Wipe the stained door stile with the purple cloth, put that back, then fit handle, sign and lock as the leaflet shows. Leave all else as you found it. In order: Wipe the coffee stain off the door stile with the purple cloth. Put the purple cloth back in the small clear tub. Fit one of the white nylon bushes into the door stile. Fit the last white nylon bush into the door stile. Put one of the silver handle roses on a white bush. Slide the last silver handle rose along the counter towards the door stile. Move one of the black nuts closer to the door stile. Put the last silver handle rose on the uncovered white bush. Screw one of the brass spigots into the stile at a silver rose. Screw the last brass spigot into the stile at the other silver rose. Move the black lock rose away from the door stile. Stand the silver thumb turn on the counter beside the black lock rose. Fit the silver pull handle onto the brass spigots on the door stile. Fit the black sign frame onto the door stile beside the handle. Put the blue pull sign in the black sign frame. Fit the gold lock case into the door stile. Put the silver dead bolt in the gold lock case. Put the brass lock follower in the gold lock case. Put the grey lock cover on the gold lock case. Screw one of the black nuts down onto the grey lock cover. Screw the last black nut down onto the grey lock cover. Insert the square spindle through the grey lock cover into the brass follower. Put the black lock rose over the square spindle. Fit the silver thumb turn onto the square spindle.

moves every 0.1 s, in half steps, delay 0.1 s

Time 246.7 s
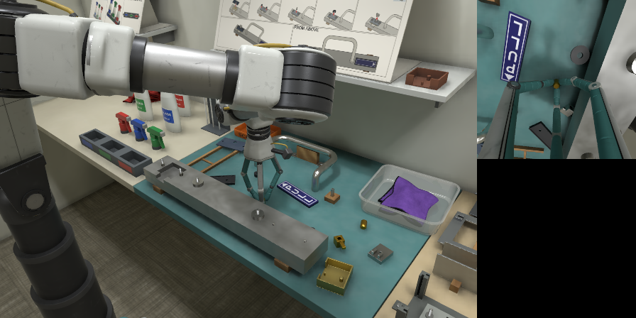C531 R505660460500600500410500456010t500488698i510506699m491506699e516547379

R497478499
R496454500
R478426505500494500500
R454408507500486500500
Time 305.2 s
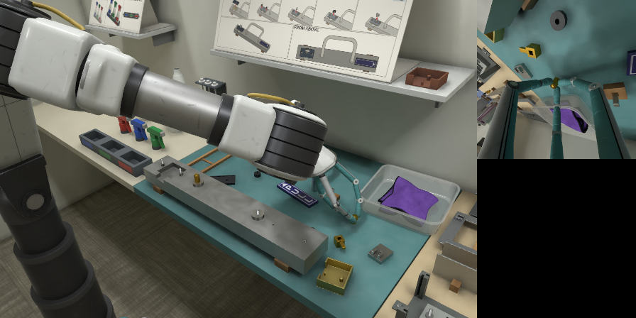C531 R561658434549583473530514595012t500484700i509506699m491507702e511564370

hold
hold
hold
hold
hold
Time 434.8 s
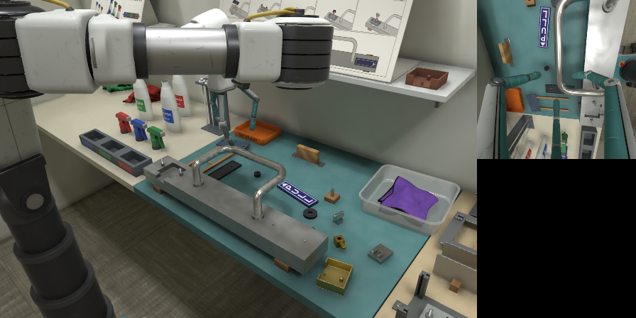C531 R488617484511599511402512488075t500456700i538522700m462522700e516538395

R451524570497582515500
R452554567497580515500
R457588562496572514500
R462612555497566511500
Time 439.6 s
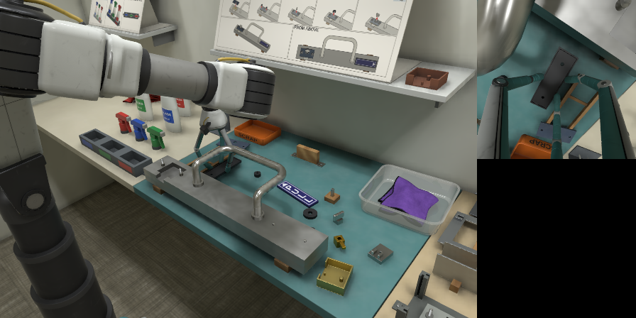C531 R473655506500600500429500570047t500463699i522514698m477514698e499562420

R497360499e529430495
R498356496e526432497
R500354496498502501500e525430496
R508366477498510501500
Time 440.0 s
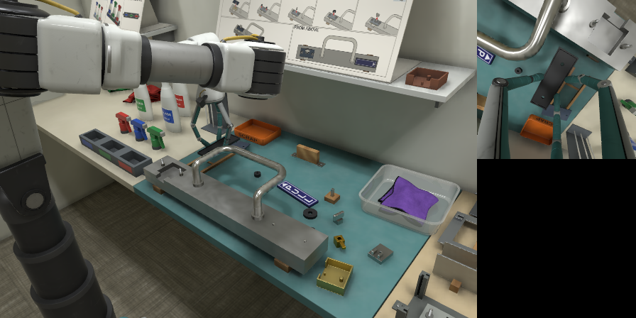C531 R474635506500600500429500570047t500463699i522514698m477514698e503553419

R522388449498524501500
R539422417498540501500
R553456392500552500500
R558480377500558500500
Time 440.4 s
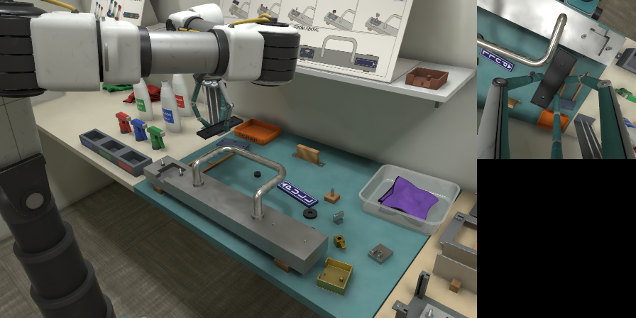C531 R479617495500600501443500582047t500463699i522514698m477514698e511544408

R560494372498562501500
R560496372498562501500e530492363
R560498372497564499500e523484362
R560498372497562499500e515484360
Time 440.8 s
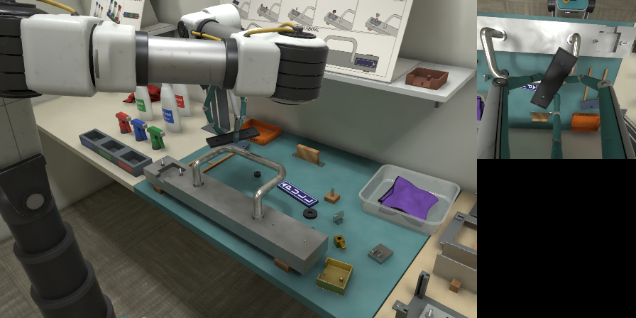C531 R490616474500600501475499597047t500463699i522514698m477514698e516543386

R560498372497562499500
R560498372498562501500
R563496372500564500500
R563496372500564500500
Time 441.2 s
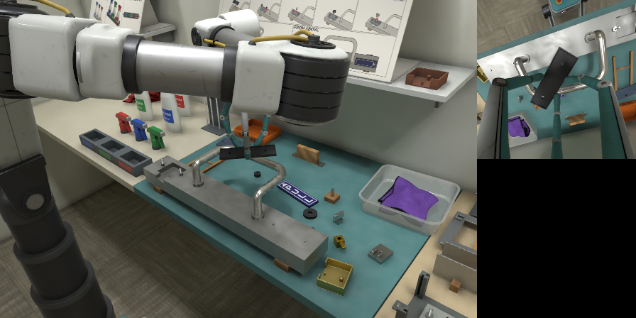C531 R500616452500600500511500599047t500463699i522514698m477514698e517541362

R562498371497562499500
R560496372497562499500
R560498372497562499500
R557508375498560501500t500518496i502489499m500488499
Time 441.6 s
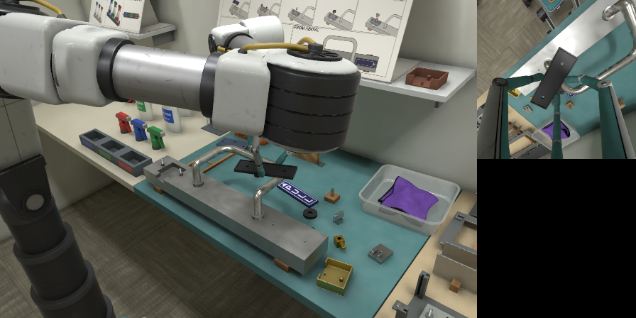C531 R510616434500600500541500591047t500463699i522514698m477514698e513538345

R553530384500556500500
R543562408500544500500
R527596442499528498500
R512612473499514498500
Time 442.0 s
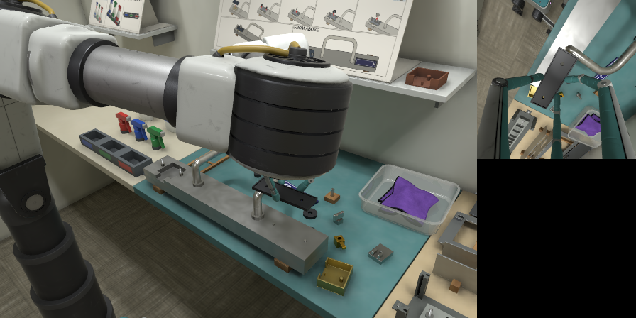C531 R519625415500600500568500574047t500463699i522514698m477515698e505534327

R502608492e504522511
R497584499
R496554500
R496530497
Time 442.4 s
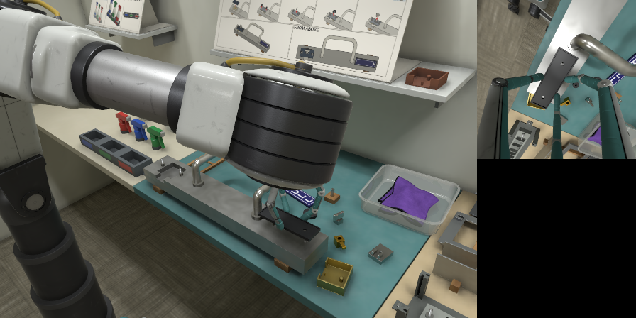C531 R520640414500600500569501572047t500463699i522514698m477514698e506537328

R497514499
hold
hold
hold
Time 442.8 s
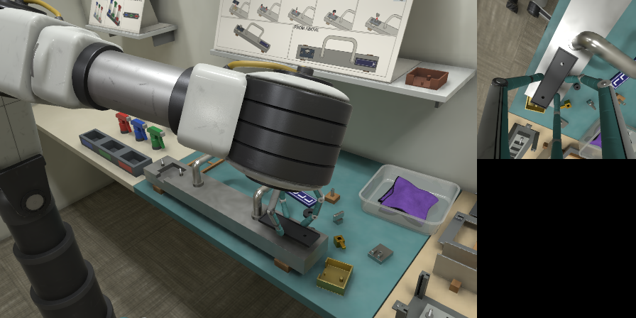C531 R520643414500600500569500572047t500463699i522514698m477514698e506538329

hold
R498496501502500504500
R501496502505502504500
R502496504506502506500
R502498504506504506500
R501500502
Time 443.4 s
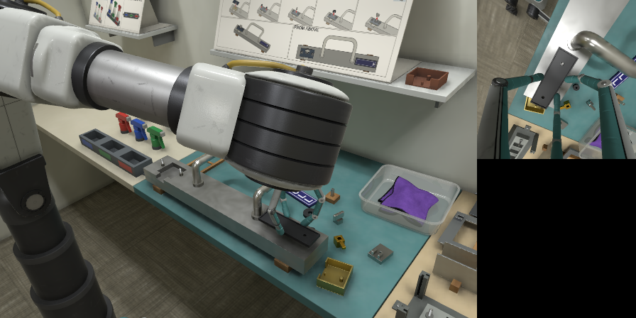C531 R520643414498600502570500572047t500463699i522514698m477514698e506537329

R500502500
R498506501
R496512500
R496514500
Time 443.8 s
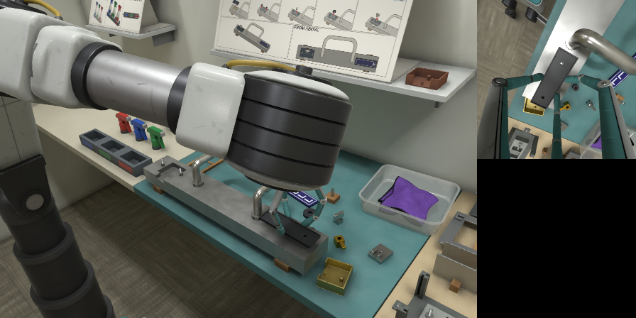C531 R520644415496600503571501571047t500463699i522514698m477514698e506538329

R497514499
R498510501
hold
hold
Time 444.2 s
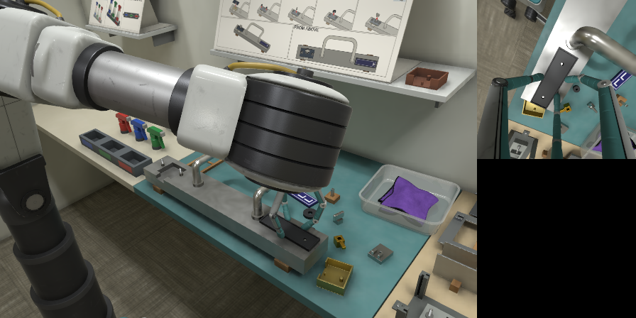C531 R520646415496600503571501571047t500463699i522514698m477514698e506539329

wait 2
Rt500509498i501495499m500494499
Rt500499500i500499500m500500501
Ri501500500m499500500
Rt500499500i502501500m498501500
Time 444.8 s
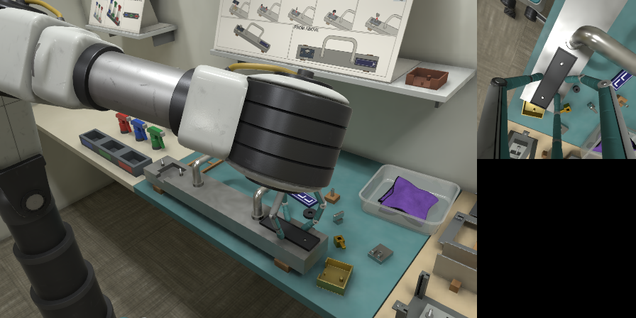C531 R520646415496600503571501571049t500460699i522514698m477515699e506539329

Rt500499500i503501500m497501500
Rt500498500i503501500m497501500
Rt500492500i512506501m488506501
Ri512507501m487506501
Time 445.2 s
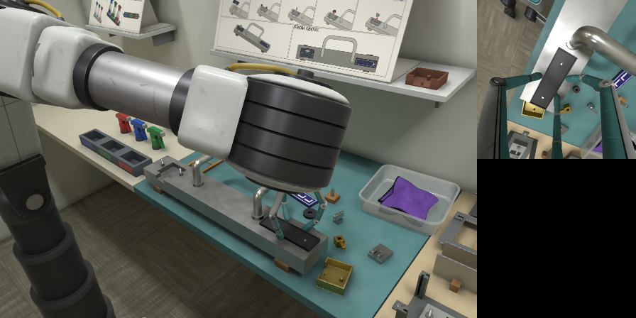C531 R520646415496600503571501571059t500457699i528517699m473517699e506539329

Rt500497500i510505501m488505501
Rt500502500m491504500
Rt500504500m493503500
hold
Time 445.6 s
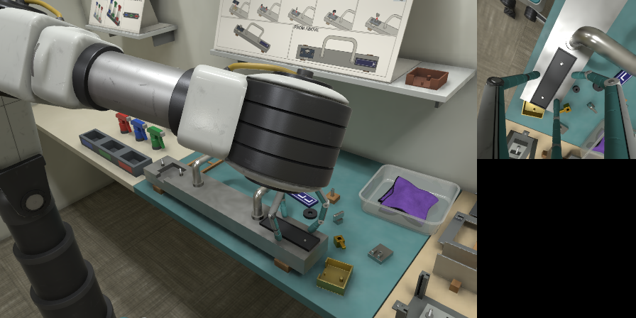C531 R520646415496600503571501571076t500455699i537522700m461522699e506539329

Rt500501500m496501501
Rm497501501
R497498499m498501501
R497496499
R497484499m499500501
R497464499
R498432501500498500500m502499500
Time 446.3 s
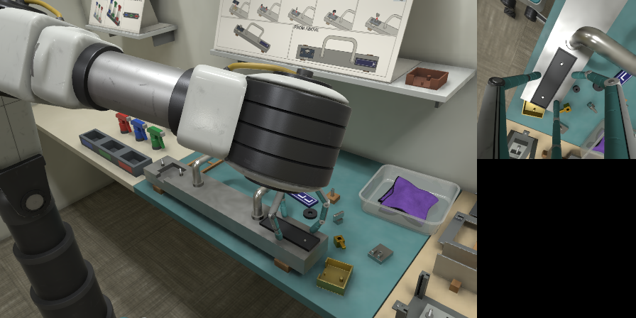C531 R520645415496600503571501571077t500456699i537522700m459523700e506538329

R496398502500496500500m503499500
R500386512500482500500
R500400525502460499500
R503430539501440497500
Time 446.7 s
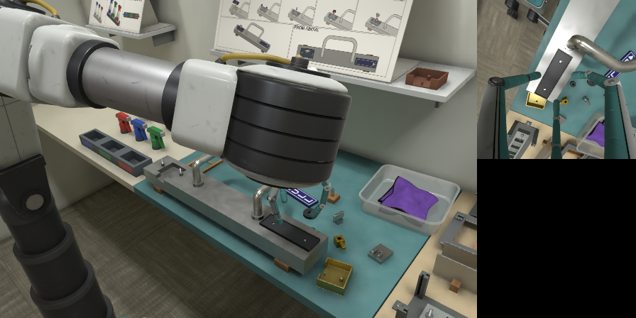C531 R520630416496600503567500574075t500456699i537522700m461522700e505534327

R505462547501426497500
R505482552501420497500
R505494552501418497500e522506545
R504496553503418496500e520508546
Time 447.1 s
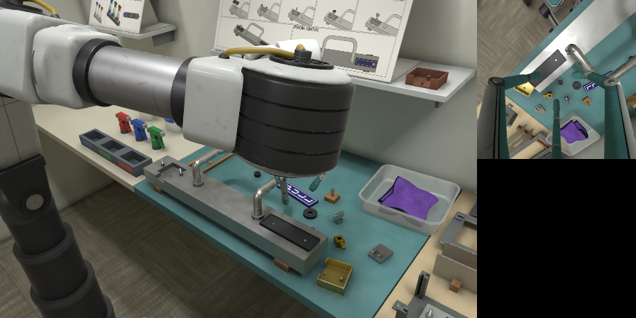C531 R522624423496600503532499595075t500456699i537522700m461522700e509536333

R505496552503418496500e520508549
R505496552503418496500
R505498552501418497500
R505498552501416497500
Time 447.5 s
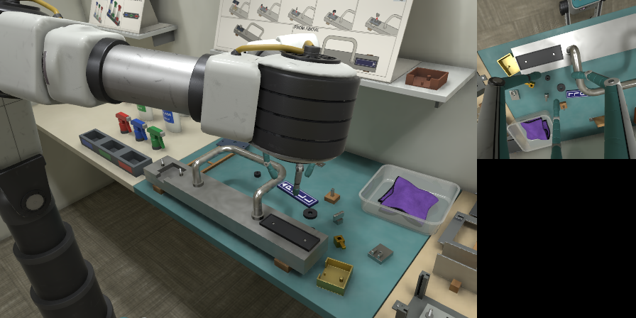C531 R523624432497600502485497599075t500456699i537522700m461522700e512537342

R505498552501416497500
R505496552503416496500
R505496552503418496500
R505496552503418496500e511502546
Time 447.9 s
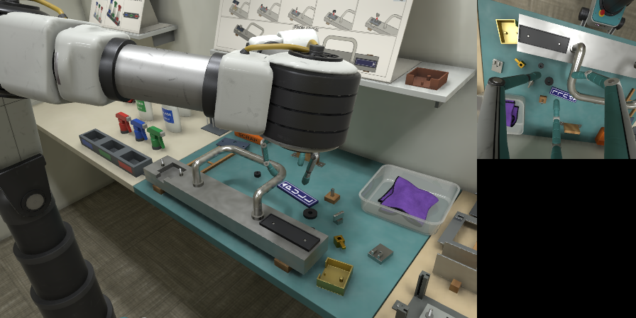C531 R524624440497600501441497581075t500456699i537522700m461522700e514539350

R505498552501418497500
R505498552501418497500
R504498553501418497500
R505498552501418497500
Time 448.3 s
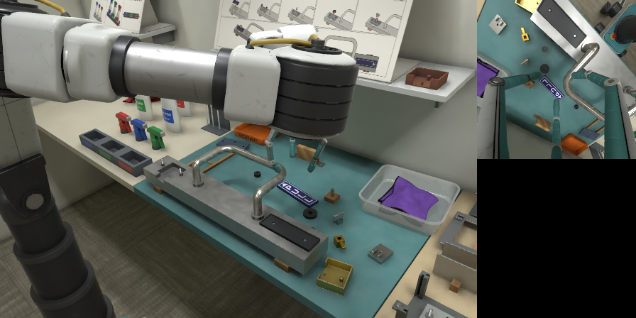C531 R526624449498600501411498546075t500456699i537522700m461522700e516540359

R504498550501416497500
R504498550501416497500
R505496552501416497500e505498552
R505496552501418497500e504496550
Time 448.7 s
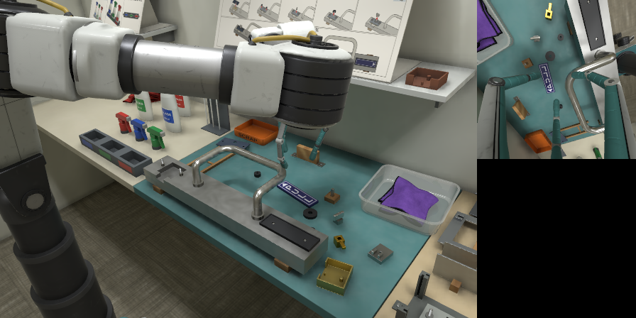C531 R527624457499600500400499500075t500456699i537522700m461522700e517541367

R505498552501418497500
R503520548501424497500
R504554541501434497500
R503592530499452498500
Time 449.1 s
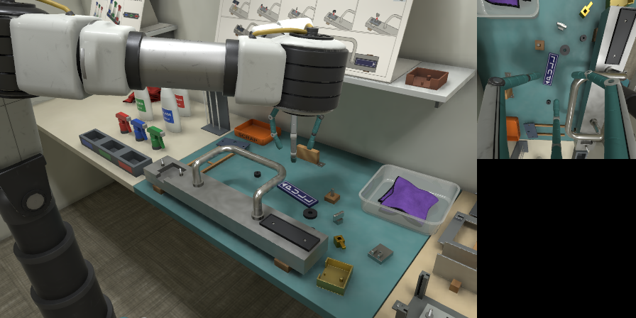C531 R528624464499600500408499461075t500456699i537522700m461522700e517540374

R500622516500472500500
R498628505
R497614499502496499500e488546516
R497586499
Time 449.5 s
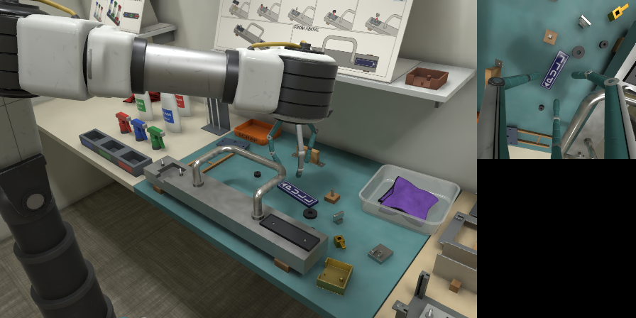C531 R529642468499600499418499442075t500456699i537522700m461522700e516548380

R497558499
R496532500
hold
R496504497
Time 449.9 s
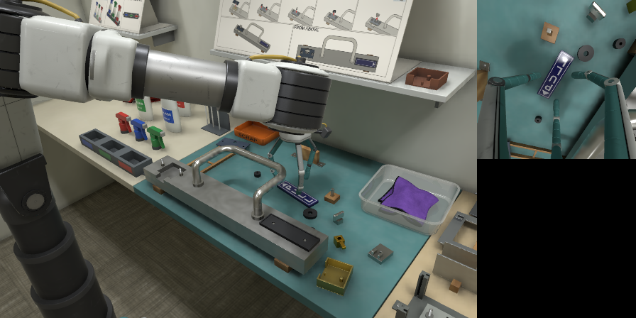C531 R529654468500600500419500442075t500456699i537522700m461522700e514553382

R497500499
hold
hold
hold
